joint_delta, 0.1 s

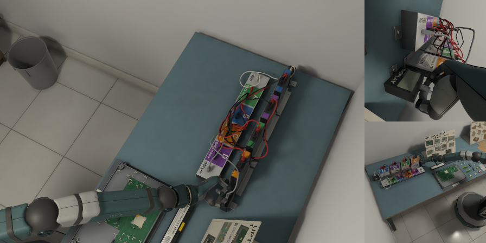R joints -6 87 36 -10 -67, 921 60 75, 69 -49 -53, 60 80 4, 5, tips 18 33 106, 18 61 110, 6 45 62. Torso joints 689. Base. Camera 795 -310 1431, 2 45 -89, 98 -18 -7

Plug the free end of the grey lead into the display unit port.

R500499501500500506t500494501i499504498m500500502 B500500500
